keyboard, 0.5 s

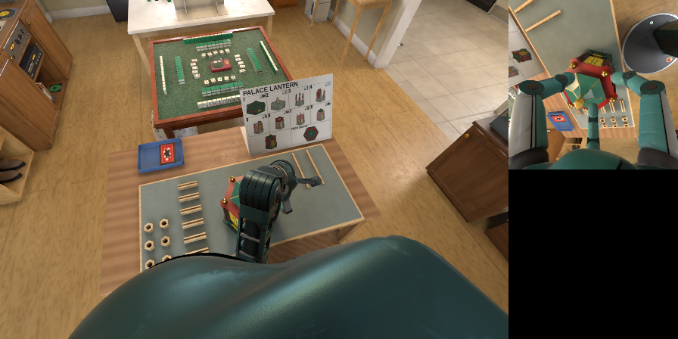R 61 599 304, 5 98 18, -55 18 -82, 65, tips 0 -41 153, 36 21 153, -35 20 153. Base. Head -37 57. Camera 893, 0 84 54, 100 0 0

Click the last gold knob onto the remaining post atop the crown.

> d3 r6 i1 e1 z5
